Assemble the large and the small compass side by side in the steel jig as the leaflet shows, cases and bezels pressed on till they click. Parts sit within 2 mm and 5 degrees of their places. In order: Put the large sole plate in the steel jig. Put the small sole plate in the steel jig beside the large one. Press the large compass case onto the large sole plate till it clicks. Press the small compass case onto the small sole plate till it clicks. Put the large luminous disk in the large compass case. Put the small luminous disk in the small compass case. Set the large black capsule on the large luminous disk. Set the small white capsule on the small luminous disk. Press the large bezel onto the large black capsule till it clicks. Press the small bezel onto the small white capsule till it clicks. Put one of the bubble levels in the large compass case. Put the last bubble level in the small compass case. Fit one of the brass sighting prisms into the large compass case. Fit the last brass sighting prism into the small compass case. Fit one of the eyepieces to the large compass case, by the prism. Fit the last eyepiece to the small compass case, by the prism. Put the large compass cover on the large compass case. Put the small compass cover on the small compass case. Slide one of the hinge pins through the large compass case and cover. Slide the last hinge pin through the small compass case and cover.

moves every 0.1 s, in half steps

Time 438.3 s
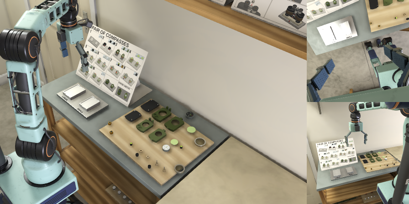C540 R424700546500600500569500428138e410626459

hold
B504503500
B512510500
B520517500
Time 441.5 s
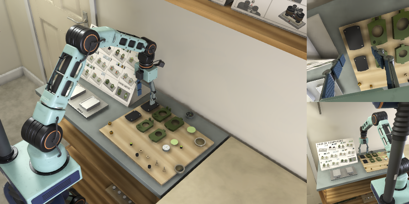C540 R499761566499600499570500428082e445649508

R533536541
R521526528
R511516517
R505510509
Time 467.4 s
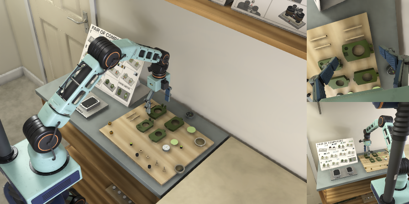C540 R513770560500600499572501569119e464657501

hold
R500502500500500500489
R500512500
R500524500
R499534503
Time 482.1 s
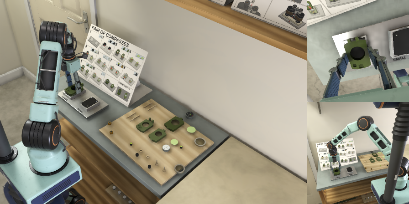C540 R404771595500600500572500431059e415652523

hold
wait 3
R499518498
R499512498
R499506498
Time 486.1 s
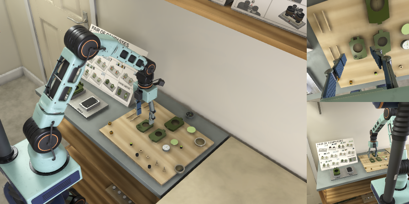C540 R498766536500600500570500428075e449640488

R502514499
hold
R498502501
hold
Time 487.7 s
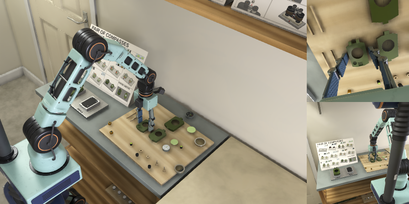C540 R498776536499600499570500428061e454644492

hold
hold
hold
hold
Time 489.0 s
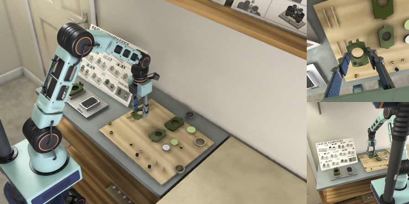C540 R490758540500600500570500428051e443637487

R408492550498498501500
R405500553
R403500554501498502500
R402500552
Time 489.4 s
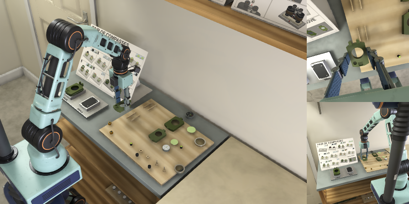C540 R468758551500600499571500429051e435635490

R404500551
R404500551500498500500
R402500552
R403500554
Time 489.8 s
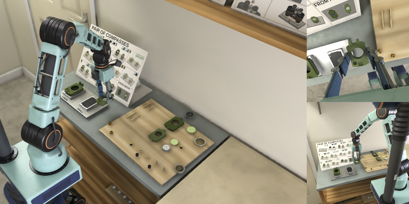C540 R446758562500600499571499430051e428635494

R407502552503498501500
R414510545
R429518538
R456528525
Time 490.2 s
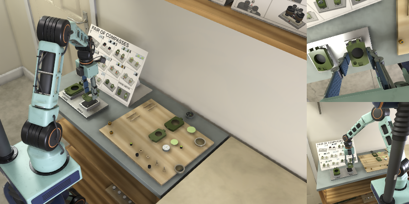C540 R429761571500600499572499431051e423637501

R482534509
R498528501
R502516499
hold
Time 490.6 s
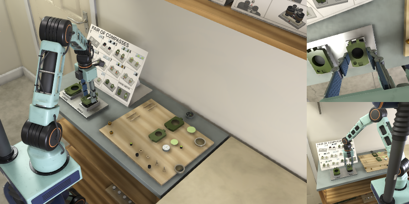C540 R428766572499600500572500431051e424639504

R500500500
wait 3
R500506500
R500514500498500501500
R500516500
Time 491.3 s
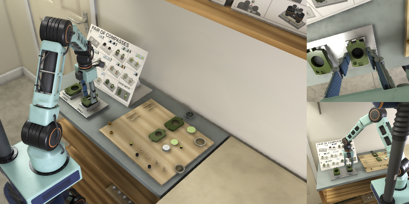C540 R428768572499600499572500431051e424640505

R501512502
R500508500
R500508500
R500512500
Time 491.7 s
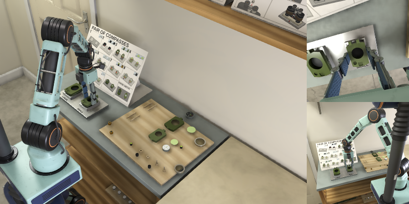C540 R428770572499600499572500431051e424641507

R500516500
R500518500
R500522500
hold
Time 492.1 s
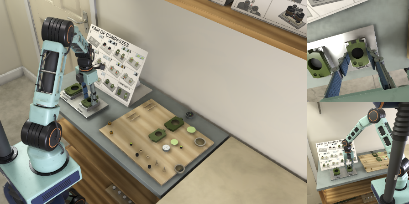C540 R428771572499600499572500431051e425641508

hold
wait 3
R497516499
R497510499
R499504498
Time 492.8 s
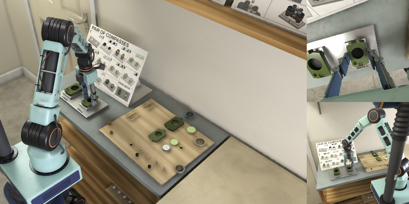C540 R428771572499600499572500431051e424641507

R499500498
hold
R498500501500500500510
R498500501500500500507
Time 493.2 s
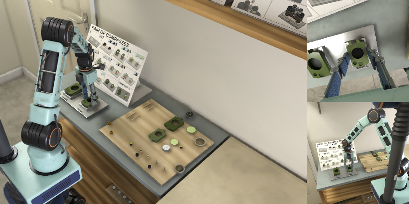C540 R428771572499600499572500431058e424641507

R500500500
hold
hold
hold
R500488500
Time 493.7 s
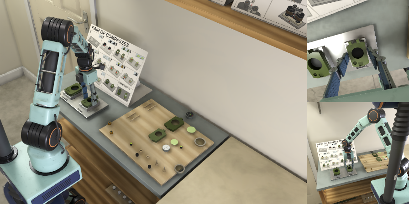C540 R428770572499600499572500431058e424641507

R502474499500500500505
R516458492
R536450482
R563464468
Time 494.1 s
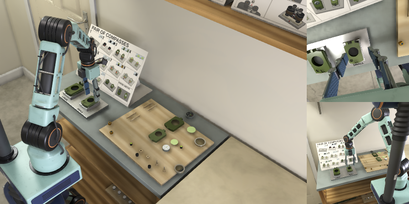C540 R433761569499600499572500431063e424637501

R582488456
R593498452
R595498451
R593496452499502498500
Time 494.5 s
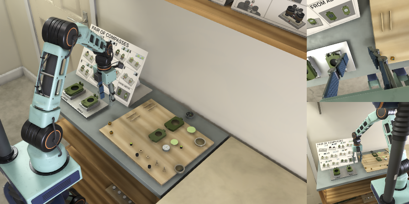C540 R454760559499600499572500430063e430635495

R594498449
R594498449
R593498452
R596498453
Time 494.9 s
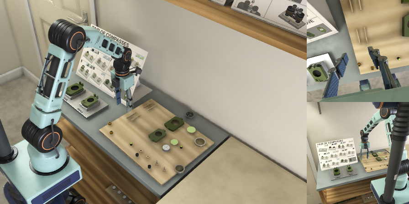C540 R475759548499600499571500430063e436635490

R597500457
R597502461500502500500
R598504465
R602506470e554524495
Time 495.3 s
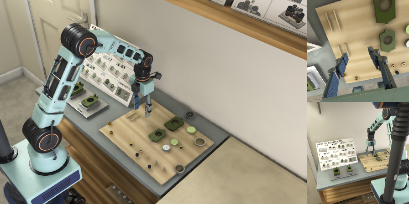C540 R497760541499600499571500429063e446639489

R602508474e556530496
R605510477
R603510478499502498500
R603510478
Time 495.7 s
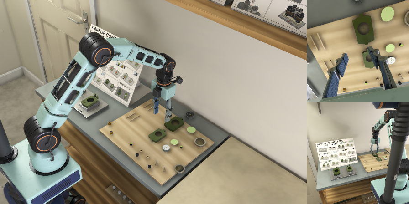C540 R520762536499600499570500429063e459647489

R601510479
R602510481501500497500
R602510481
R589512481
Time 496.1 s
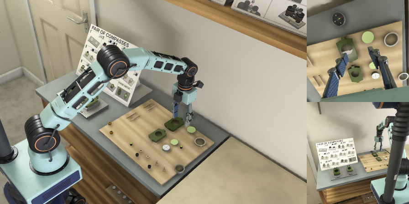C540 R542764532499600499570500429063e472659490

R575512484501502497500
R552514491
R532518494
R514516497
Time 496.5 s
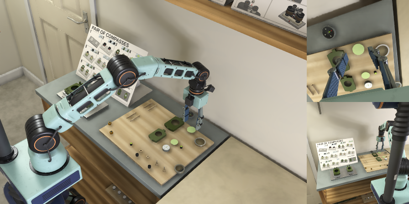C540 R553768530499600500570500428063e479669490

R504510499
R500504500
hold
hold
hold
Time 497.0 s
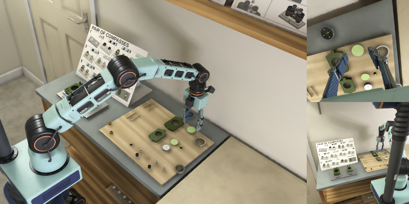C540 R553769530500600500570500428063e480670490

hold
R500510500500500500488
R500520500
R500528500499500503500
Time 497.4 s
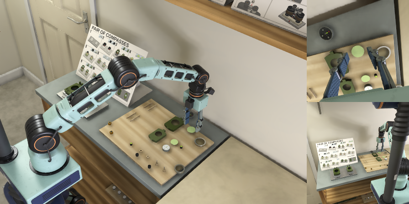C540 R553772530500600500570500428053e480670490

R498528501
R498520501
R500512500
hold
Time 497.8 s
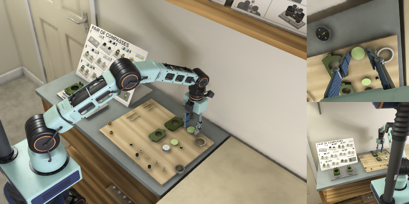C540 R553776530499600499570500428051e481673491

hold
R500500500500500500485
hold
hold
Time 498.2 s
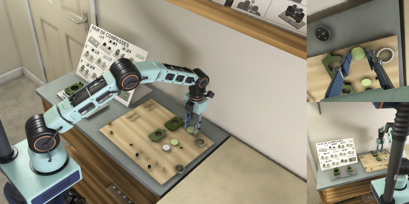C540 R553776530499600499570500428041e482673491

hold
hold
hold
R500500500500500500495
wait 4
R500488500
R498472501
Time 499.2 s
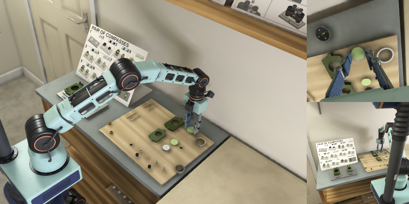C540 R553775530499600499570500428040e481673491

R492448501
R480432503
R449444511
R415470517
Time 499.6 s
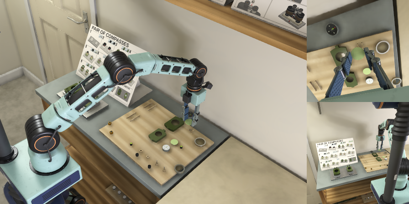C540 R547763531499600500570501428040e476663490

R399484521500498500500
R397488522
R396490520
R396490520
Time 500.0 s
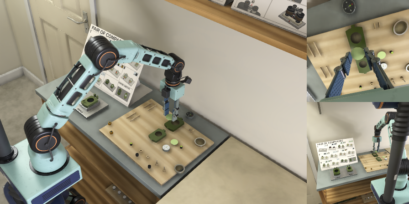C540 R524760535500600500570500429040e461649489

R397488522
R397490522
R396492524
R395492529
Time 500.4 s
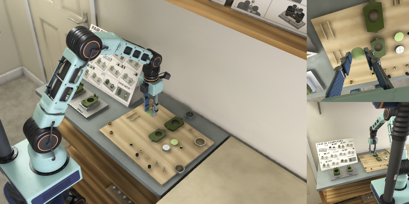C540 R501758540500600500570500429040e448640488

R400492536498498501500
R404496541
R406498546
R408500552
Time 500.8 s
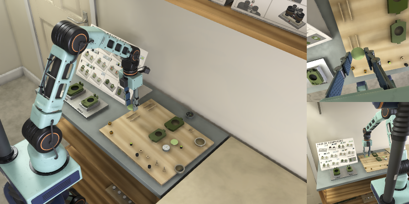C540 R479757548500600499571499429040e438636489

R409502558
R411504559
R411502559
R411502559501498502500
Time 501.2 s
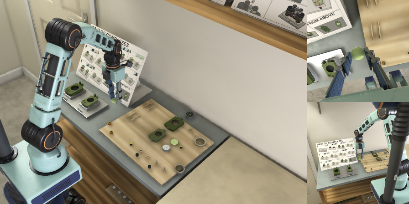C540 R459757560500600499571499429040e432636494

R412502561
R414502560
R411502559
R411502559
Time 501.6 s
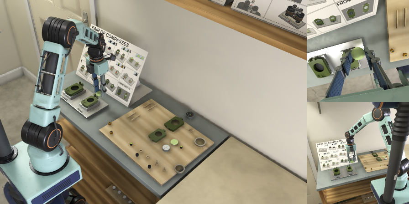C540 R439757573500600498571499430040e427638502

R411502559
R411502559
R411502559502498499500
R415504558
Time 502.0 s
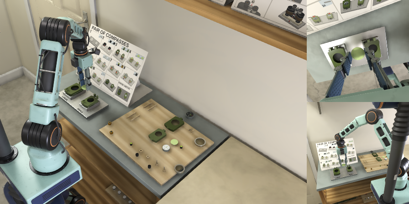C540 R419758586500600498572499430040e420643511

R422510553
R435518544
R459526528
R483530511
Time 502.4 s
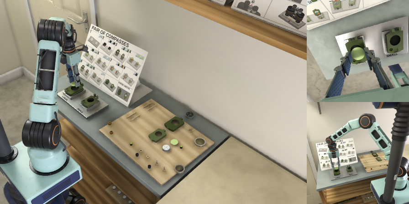C540 R405762595501600498572498431040e415649519

R499524503
R500514500
R500506500
R500502500
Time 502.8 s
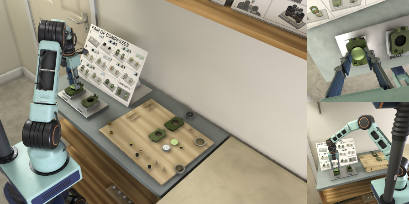C540 R405765595500600499572499430040e415650521

hold
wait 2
R500506500
R502514499
R502514499
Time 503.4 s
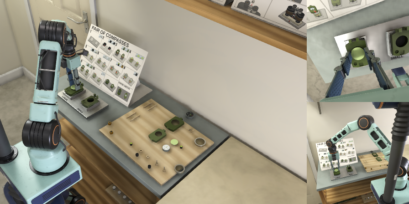C540 R405767595500600499572499431040e415651521

R500508500
hold
R500502500
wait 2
R500502500500500500510
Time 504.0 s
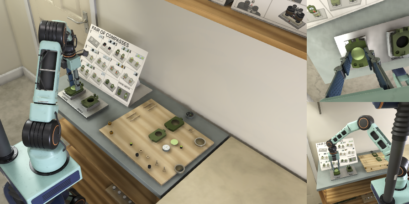C540 R405768595500600499572500431040e415651521

R500502500500500500508
hold
hold
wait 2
R500490500
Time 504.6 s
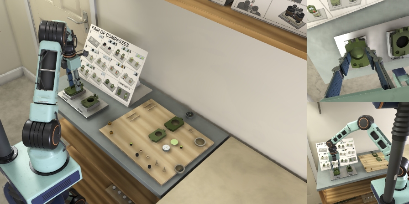C540 R405768595500600499572500430048e415651521

R505476496498500501508
R527468481500504500500
R554470462500508500500
R575482448500510500500e535468457
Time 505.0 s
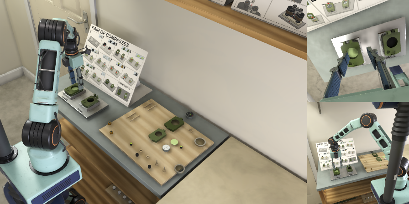C540 R411762591500600499570500428056e417646516

R586494440500510500500
R591500436500510500500
R589500436498512501500
R590500438498512501500
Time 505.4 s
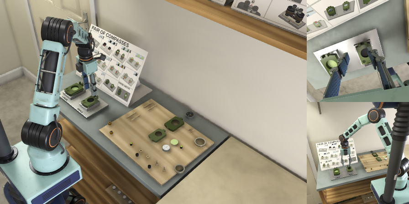C540 R430761578499600500564500423056e425640506

R592500437499512498500
R589500436499512498500
R589500436498512501500
R592500437498512501500
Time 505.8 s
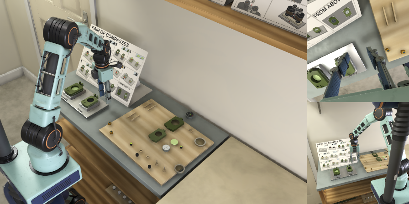C540 R451761564499600500556500417056e430637498

R590500438499510498500
R591500436499510498500
R589500436499512498500
R592500437500512500500
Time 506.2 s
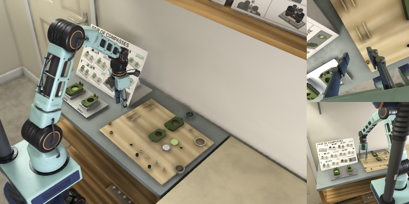C540 R471761551500600500549500413056e436636492

R592500437500512500500
R589500436499512498500
R589500436499512498500
R589500436499512498500
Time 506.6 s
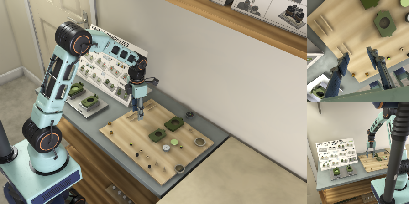C540 R492761537500600500541500409056e443637487

R591500436498512501500
R590500438500512500500
R588500439499510498500
R589498436499510498500
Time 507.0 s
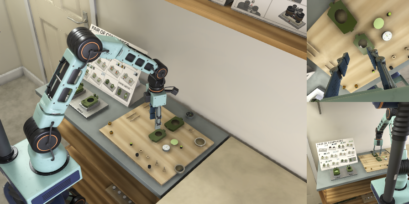C540 R512761524499600500533500406056e452640484

R589500436499512498500
R583508443499512498500
R570518452499508498500
R541528472499504498500
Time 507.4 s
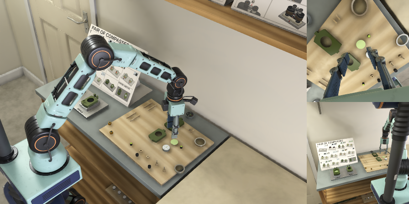C540 R530763511499600500526500403056e462646482

R517534487
R503526497
R500516500
hold
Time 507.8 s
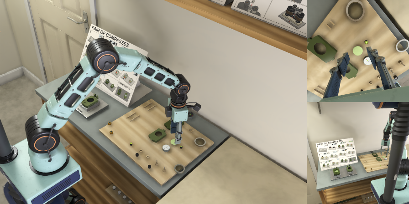C540 R532769510500600500525500403056e465649482

R500502500
hold
R500500500
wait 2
R500510500501502502488
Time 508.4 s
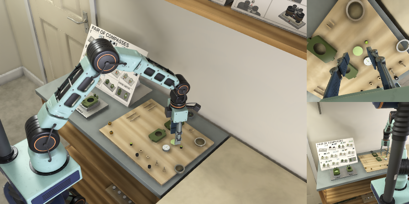C540 R532769510500600500525500403056e465649482

R498520501
R498526501
R498526501
R500520500
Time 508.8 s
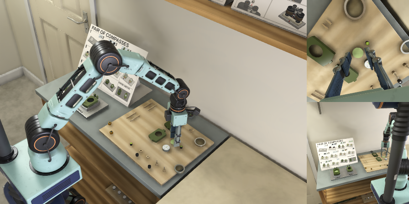C540 R532775510499600500524500403044e467651483

R500512500
hold
hold
R502500499500500500485
hold
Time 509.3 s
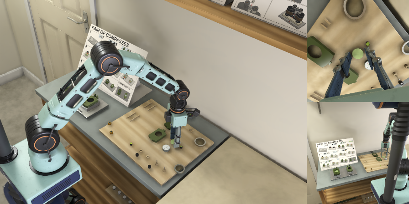C540 R532776510499600500524500403044e468652484

R500500500
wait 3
R500500500500500500495
hold
hold
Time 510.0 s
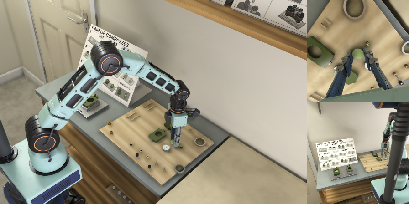C540 R532776510499600500524500403033e468652484

R500488500
R500472500
R500448500
R494434502498498501500
